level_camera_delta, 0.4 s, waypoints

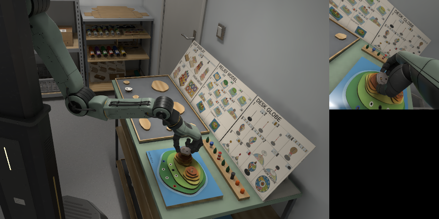R 157 797 949, -1 100 1, 98 0 22, 40, tips 21 26 149, 31 85 150, 8 85 149, -13 51 68. Base. Camera 904, 5 54 84, 100 -8 0

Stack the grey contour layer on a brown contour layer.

R500513500500500500485t502519496i499490497m500492497r500499500 B500500500
